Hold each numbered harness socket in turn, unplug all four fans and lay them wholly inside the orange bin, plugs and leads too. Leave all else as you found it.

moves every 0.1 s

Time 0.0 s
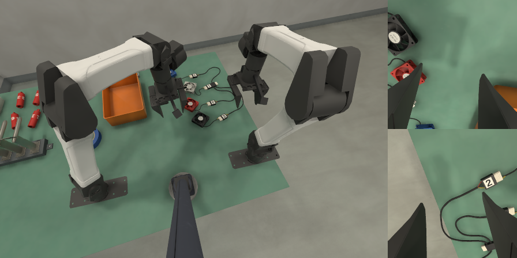C562 R550633348498600500402498478075 L475633338502600499402502480075

R500500500500500500480 L500500500500500500470
R491499508499508502500 L505499508504504495500
R477498521498521505500 L514498520511511486500
R462497540497537508500 L524499535520521477500
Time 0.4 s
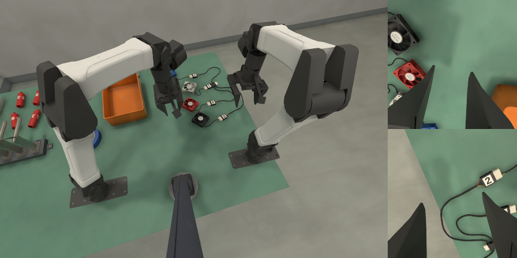C562 R548633350497600499401497485075 L476634339505600501402505483045

R447496558496551511500 L533499548529530469500
R440498568494559512500 L537494560538538465500
R438502572491561512500 L539486569547543464500
R439507573489561511500 L537478572555546466500
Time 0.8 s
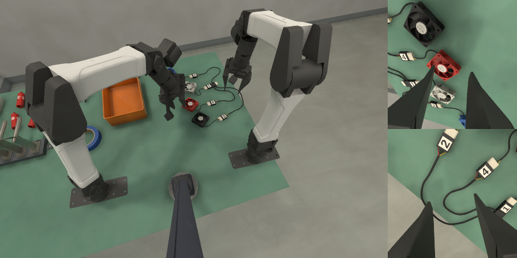C562 R534634369488599498406489532055 L482638351533592519406530516045

R441512572487560510500 L532469570561547469500
R445517570485558509500 L525460564566546474500
R448521569485555509500 L519451558570543478500
R456525561486547508500 L513446549569538482500
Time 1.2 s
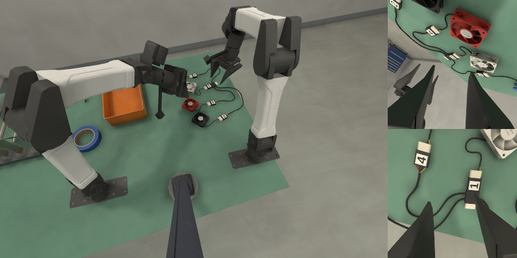C562 R522638387480598496430489570055 L486636363559571538425531558045

R464529549488537506500 L508445538564532486500
R475531528490525504500 L503453526551524490500
R485531508491513502500 L500465514535516494500
R492525498493506501500 L499474506
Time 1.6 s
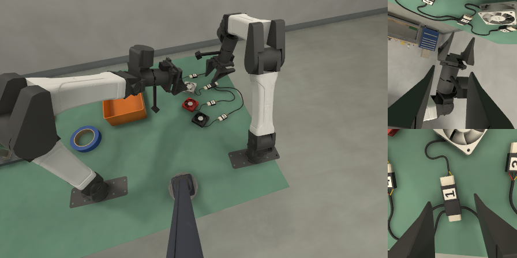C562 R515647397476597492453496588055 L486628371575544549444503583045

R495518495 L499481502514506497500
hold
hold
R495512498497501501485
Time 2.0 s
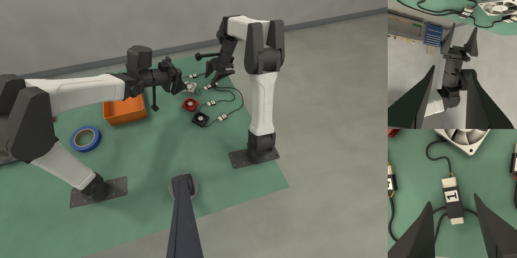C562 R515648396476597490453497588055 L486627371577541549447499584045

R495514500498501501500
R495518501499502501500 L498489499504501498500
R495524501
R496529499499502501500
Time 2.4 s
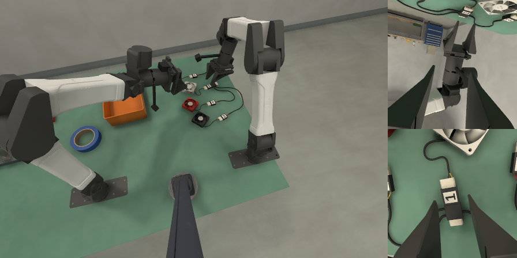C562 R515650396476597491454497588040 L486627371577541549447498585045

R496530498
R497530497498502501500
R497527497
R497524497
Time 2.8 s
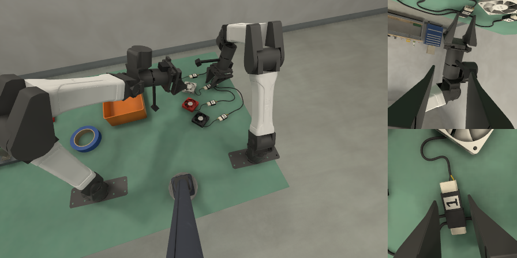C562 R516656395476597491454497589040 L486627371577541549447499585045

R497521497
R497520497497501501500
R497517497
R497517497497501500460
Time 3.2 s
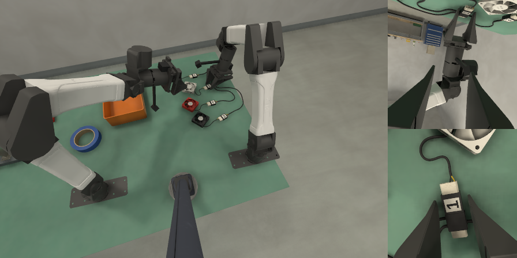C562 R516657395476597491454497589038 L486627371577541549447498585045

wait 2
R498517494496501500500
R498513494 L500491499
R497497495497501501500 L505503499501501499500
R496478493497500502500 L512515501500501499500
R493465487497498505500 L518515507501500498500
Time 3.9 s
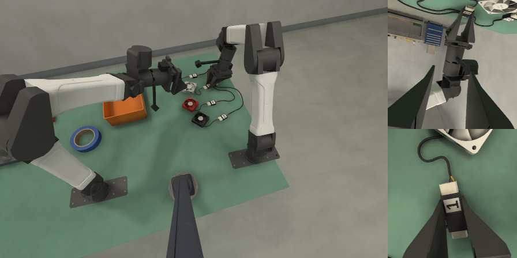C562 R515657395475596491454496589024 L487627371577540549447498585045

R489454479495496509500 L523514513501499497500
R485448468493494513500 L527516513
R483444458491493517500 L529511515
R482443456491493518500 L530504518
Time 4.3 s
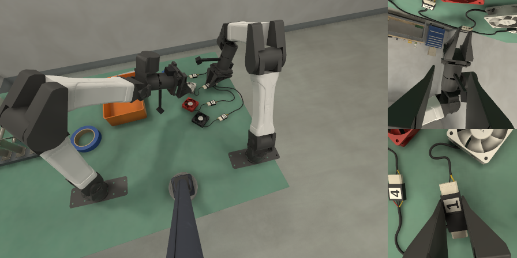C562 R514651391471595485453500588024 L491634372578542547448500585045

R483447456491494518500 L529500519504498497500
R486459462 L525500518
R490470471 L522500517503498498500
R493479479497497507500 L518500514
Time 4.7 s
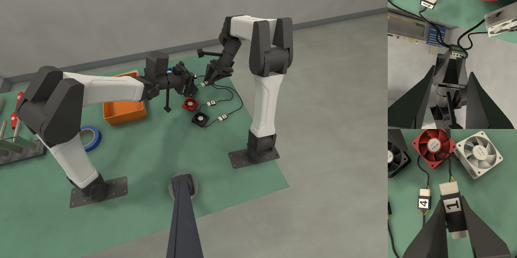C562 R511639383460589479450498587024 L498635375578540547448500586045

L515500512
R496487487499498504500 L512499510502499499500
hold
hold
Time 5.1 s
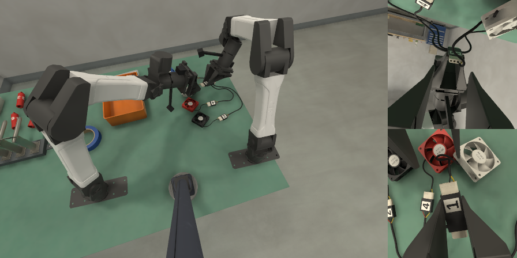C562 R510638381458588477449499586024 L501636377578540548448500586045

hold
hold
R497489490 L506503506500498500491
R497490490499498502500 L507507507499498501500
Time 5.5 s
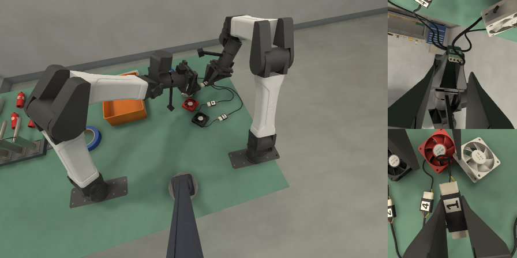C562 R510638381458588477449499586024 L501635377579539548448499586043

R497491490 L510512509497498502500
L513516510496498503500
L515519511495498503500
L515520509
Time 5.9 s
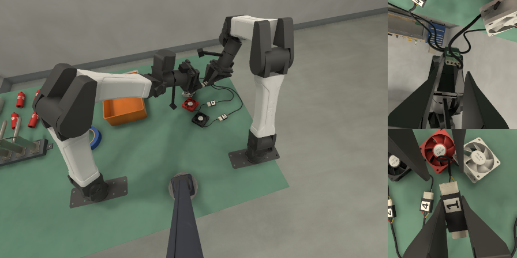C562 R510638381458588477449499586024 L504637380578540548448499585036

L512519507
L509516505496498503464
hold
hold
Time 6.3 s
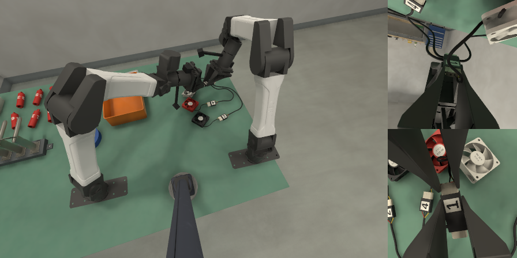C562 R510638381458588477449499586024 L506639381578541547448500585020

hold
R500493494500499501500 L501508502
R515508511505500494500 L489509499496496503500
R533524531512502486500 L476510497493494505500
R548533547518504479500 L467514495490492507500
R563539561523505472500 L460519491487491509500
R583543575528508464500 L451525488484489512500
R601547588532510457500 L442530485481488514500
R604547590533511455500 L441531484480488514500
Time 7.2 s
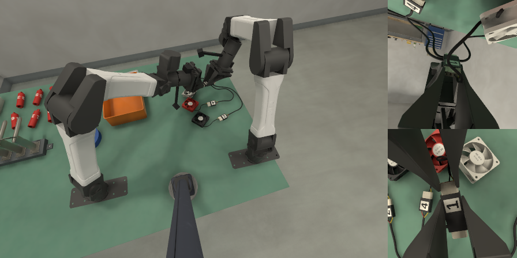C562 R512640383460589479450498587024 L504640382576542549446500584020

R603546589
hold
L459517490
hold
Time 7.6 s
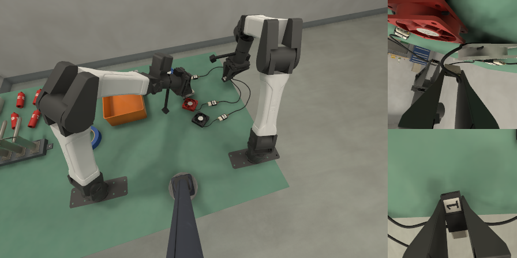C562 R536649401489599503458492591024 L492648380568557547440507579020

hold
hold
hold
R502504510
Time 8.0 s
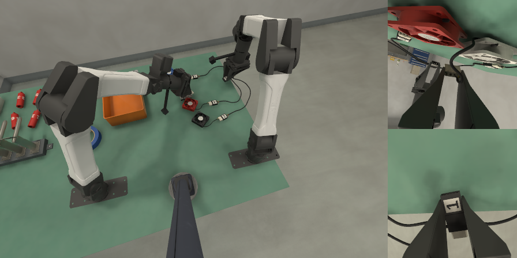C562 R538650402495600506457492590024 L491649379567558546440507579020

hold
R499503509502499499500 L494494495499497502500
R488503504499500503500 L489497493496492504500
R474503498495501508500 L483502491493486507500
R457503491491501513500 L473504488491479511500
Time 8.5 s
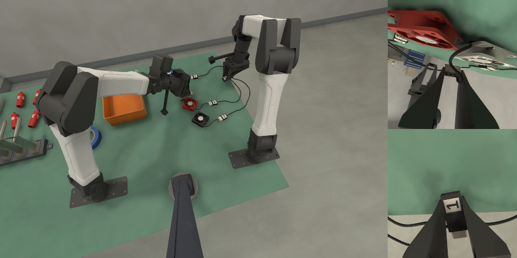C562 R536650402493600505457492590024 L490650379563561547435508576020

R444503483487500516500 L466504485489474514500
R437505477485499517500 L460502482490471516500
R438507476485499516500 L456500480491469517500
R448515480488499513500 L456500481493470516500
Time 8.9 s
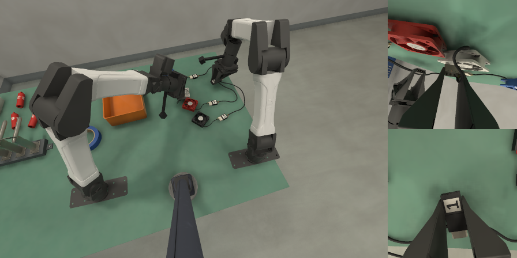C562 R522651397482598496455495589024 L483651377547571553421505561020

R461522486491500510500 L459501482494473515500
R476524491494501506500 L467503484496479512500
R487525494 L475506487497485509500
R493523496 L485511491498491506500
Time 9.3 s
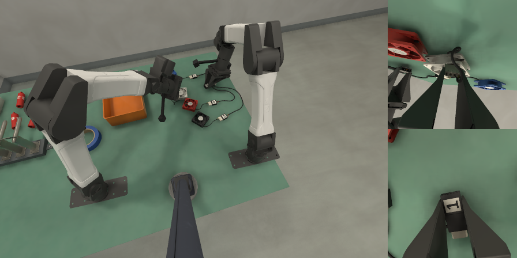C562 R513656394475596490454497589024 L475653374527576559410499544020

R495520497497502501515 L492517494499495504520
L493517495
R495514498 L494518495
L496514497
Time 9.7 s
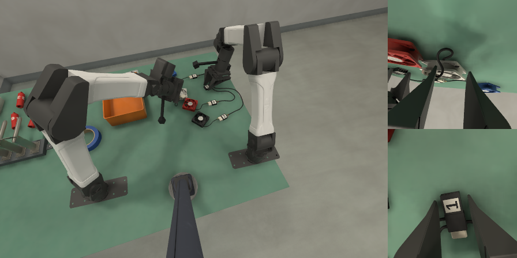C562 R513657394475596490454497589039 L473655373525577558409497542040

R496510497 L498509499499498502500
R498492497498502502500 L497506496495495503500
R502473498499503502500 L496502494490491505535
R512461502499506502500 L498497495484482507500
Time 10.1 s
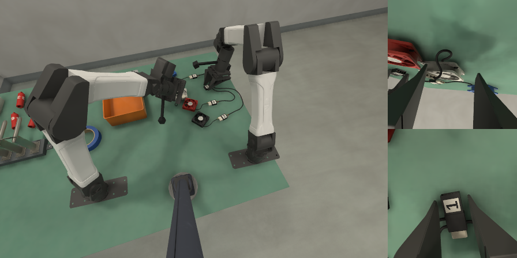C562 R513656394475596490454498589039 L473655373523579557409498541063

R524452508500509502500 L503492499481474509500
R536450517502513502500 L509493502480466510500
R545454522504516502500 L510500500480461512500
R541463518503514502500 L508508495481461513500
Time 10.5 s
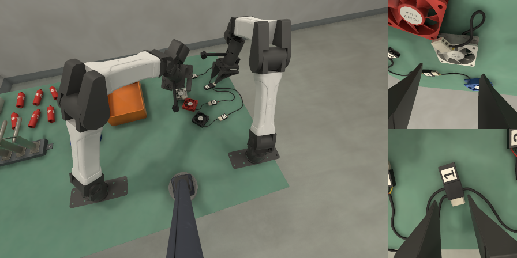C562 R522648398474596492463498593039 L479647380510585552402500519075

R529473512503511502500 L503514491484464513500
R515479506 L501515491488473510500
L500512493493483507500
L498508495
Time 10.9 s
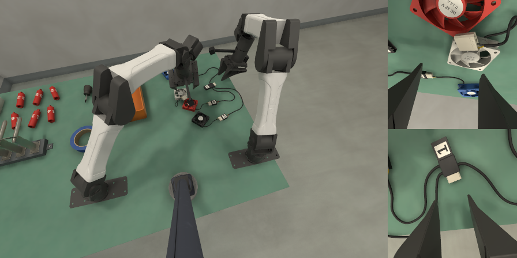C562 R530646400474596495471497596039 L485649382494589545400497493075

hold
L497509495
hold
L498511496498498504500
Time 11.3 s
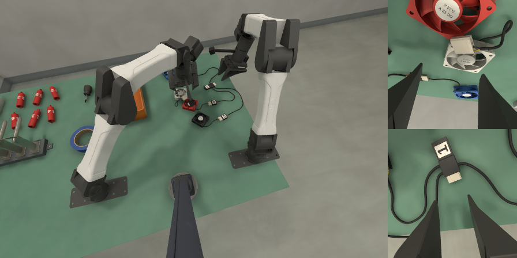C562 R531646400474596495471497596039 L484648382491590543401495490075

L498508497499499503500
L497505500499502500500
L495504502497505498500
L492513503495507497500
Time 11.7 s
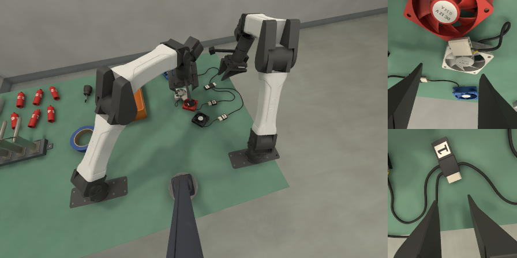C562 R531646400474596495471497596039 L483649382491590542401495490075

L490524501492507498500
L487530502491506499500
L488531502492504499500
L493527502
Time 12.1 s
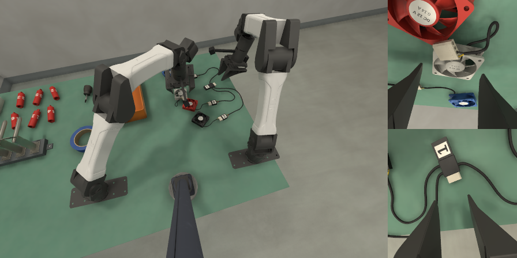C562 R531646400474596495471497596039 L479652382493592538400495494075

L498524500495502500500
L500524498
L500524497496501500481
hold
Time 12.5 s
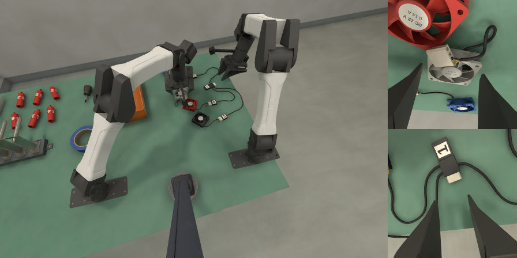C562 R531646400474596495471497596039 L479655382493593536400494495063

L500521498
L500520498497501500494
hold
hold
R497483500503501502515 L499516497497501500500
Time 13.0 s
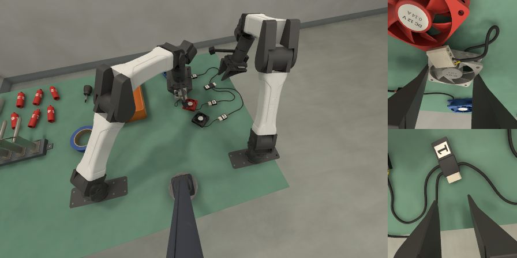C562 R531646400474596495471497596039 L479655382493593536400495495059

R496485493504498502500 L499499496498501499500
R495487483505494501500 L497479495499500499500
R495486467505492500500 L492461495502496498500
R496486454506489499500 L487442497506491498500
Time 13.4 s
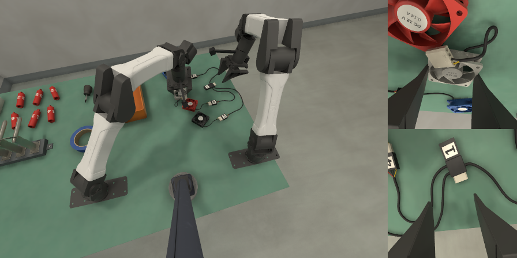C562 R530645398474596494470497595054 L479655382493593536400494495059

R498486441507488498500 L481421499510487496500
R502487432508487497500 L475403503515483494500
R505492427508487497500 L464397502517480493500
R506499427507487497500 L453401497515479495500
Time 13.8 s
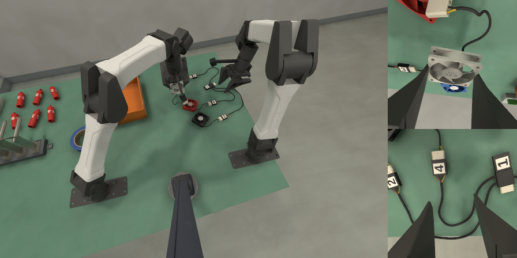C562 R530641376475597493461497592054 L475638381493591541401499485059

R505509433507488498500 L442411492512479497500
R505518441506489498500 L433424488508480499500
R504523455506491498500 L425436487505481501500
R503524470505493498500 L419445487502483501500
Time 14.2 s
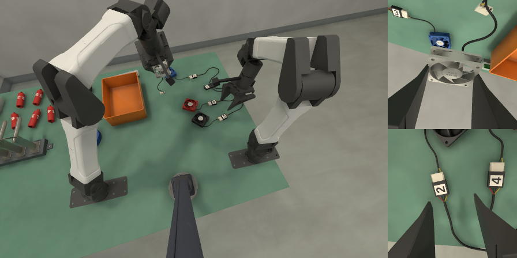C562 R531643356476597491454497588054 L462617381490587549405506470059

R502523484503495498500 L417457485499485501500
R501520493501496498500 L418468483496488501500
R501515499 L421477482495490501500
L425485481494491500500
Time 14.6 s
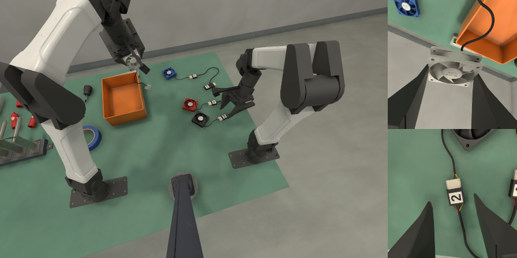C562 R531649349477597489451498587054 L438607380481586547411506454059

R502509500 L432491479493492499500
L441494478493493499500
L456495480494495499500
L472494482496497499500
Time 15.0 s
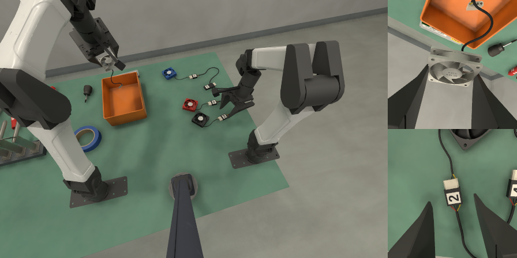C562 R531649349477597491451497587054 L415606377475588539418502443059

hold
L496492486499501498500
hold
hold
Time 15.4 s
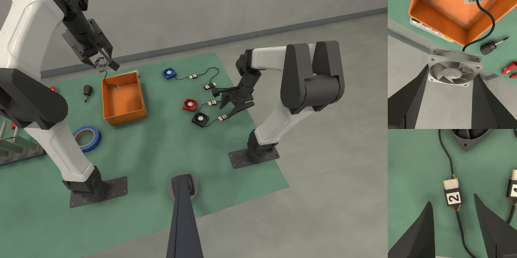C562 R531649349477597491451497587054 L412606376474589537419501441059

hold
R502507499 L507500490500500497500
L512509490500499496500
L516524492
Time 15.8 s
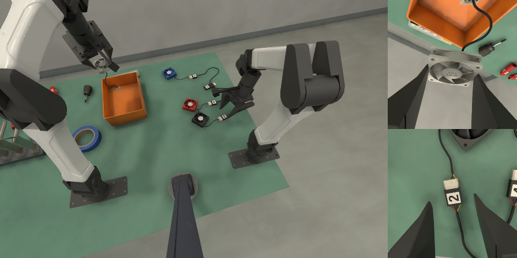C562 R531649349477597491451497587054 L412607375474589536419501441059

L516536500503499496500
L514547508505501496500
L508555515506501497500
L500564522504502498500
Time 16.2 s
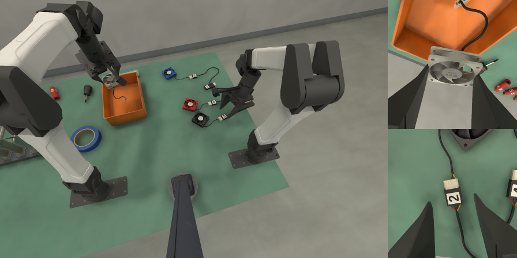C562 R531649349477597491451497587054 L414621370475592529419496441059

R503508499500498499485 L494569529502502498500
R503511502 L491568534502502498500
R502516504501499500500 L489569536501502498500
R501521503501499502500 L489566528500501499500
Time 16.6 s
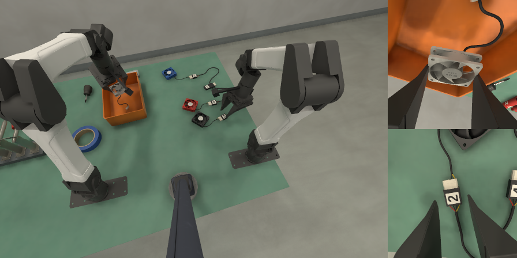C562 R531650350477597491451497587039 L413639375475593528419496441059

R499524502501499503500 L493555520500502499500
R499523500500500504500 L497541514501502498500
R499519500 L499531509501501498500
R498515500500500503500 L499525505500501498500
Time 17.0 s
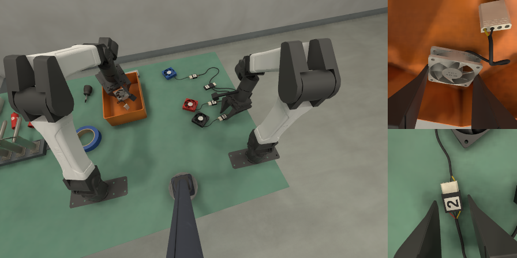C562 R531656349476597490451497587039 L410654379475593526419494442059

R498512499500499503461 L499521501499501498512
R498510499499499502500 L499519500
R498509498499499502500
hold
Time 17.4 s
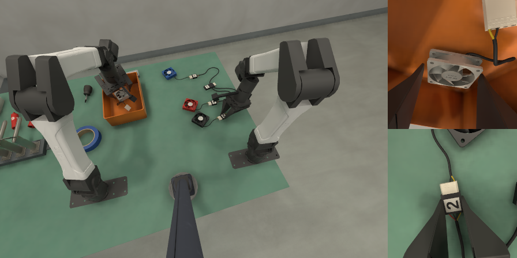C562 R531657350475596491452495587023 L410655380475593527419495442071

R499507496 L500512498
R500501496 L500496496497501499500
R500494497 L500478493495501499500
R499489499500499501500 L502455492496501499500
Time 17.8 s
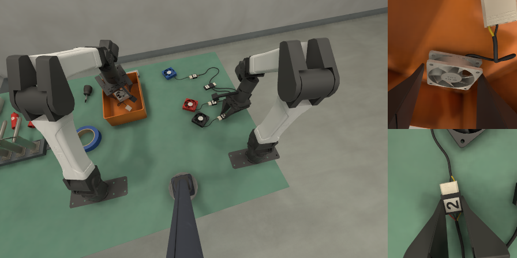C562 R531657350475596491452496587023 L410656380475593527419495442071

R499485501502499502500 L505433494499503498500
R499483502 L516425498504507497500
R498481502502498503500 L530426497507513497500
R498479502501498504500 L548441496511522496500
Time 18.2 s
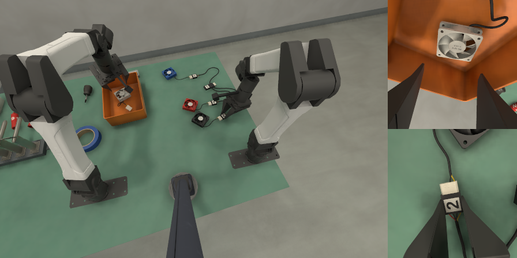C562 R531655350475596490451496587023 L411640381476593529418496443071

R497478500500499505500 L568460495514530495500
R497477497498499506500 L582475488515535494500
R496476495498499507500 L586486482515538494500
R495473494497499509500 L585489476516539494500
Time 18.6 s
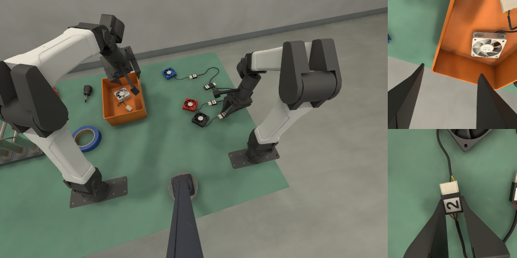C562 R531652349472595488451497587023 L431631377489590543405503469071

R494472494496499511500 L582487475518540493500
R493471493495499512500 L581483473520541492500
R493471493494499513500 L582481474521542491474
R492472492493500513500 L586482478522544491500
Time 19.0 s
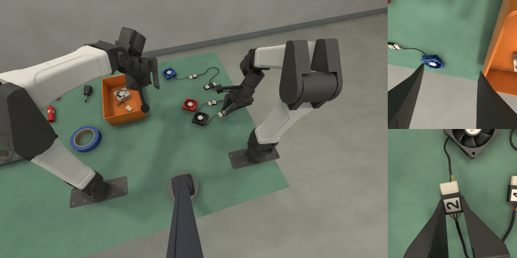C562 R530647348465593484452497588023 L454631366511584553401509506064

R493473493492500513500 L589486481523545490500
R493475494492501513500 L591491483523547490500
R493476495492501513500 L591494481523547490500
R493478496492501513500 L590494476524548490500
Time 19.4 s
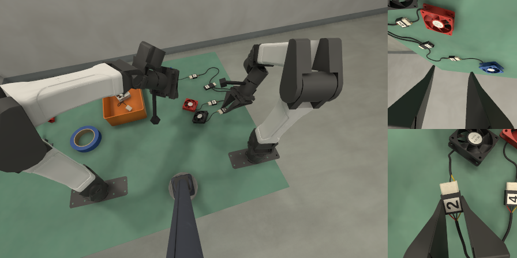C562 R529641347457588480454497589023 L477631358539574555413511547045

R493478496493501512500 L589494470524547490500
R494479498494501511500 L584499465522545491500
R496481499495501510500 L577503464520541492500
R497484500 L571504472517533492500
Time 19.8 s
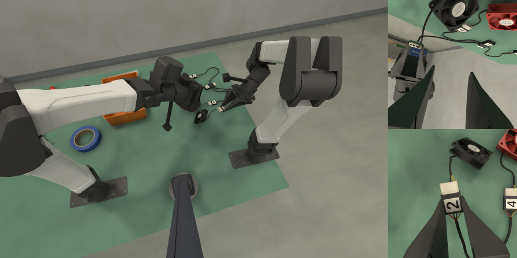C562 R528638346451584477455498589023 L498630349563562547436505577045

R497486501497501507500 L563504483513524492500
R497487501498501506500 L551507496509514495500
L540509508506506497500
R497490502 L532504514505502498500
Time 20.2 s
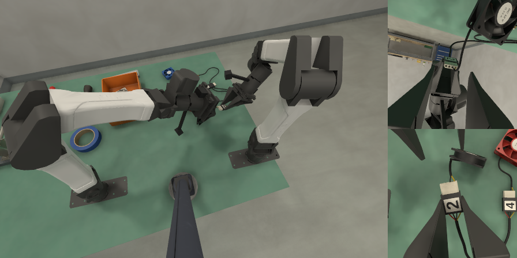C562 R528635346447582476456498590023 L513634342574555538455500589045

L525499514505500497500
R498492502
hold
L511495506503499498500
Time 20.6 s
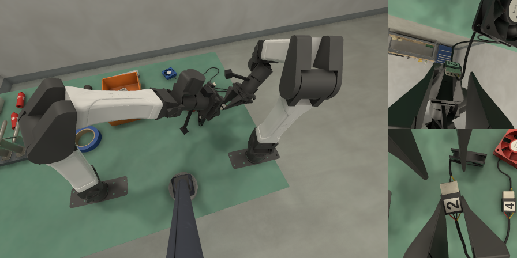C562 R528635346446581476457497590023 L518635344575554538456499590045

R499493502499500503500
hold
hold
R498494501 L511497506502499497491
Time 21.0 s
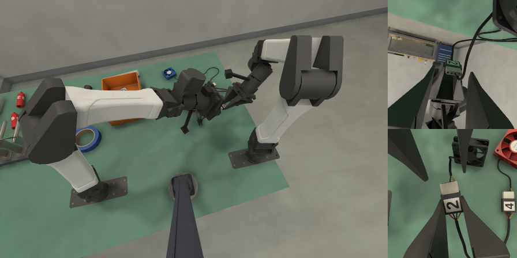C562 R528635346446581476457497590023 L519635345575554538455499589045

R498494501 L514497507502500496500
L518497509501501494500
L521496509500501493500
L521496509500501493500
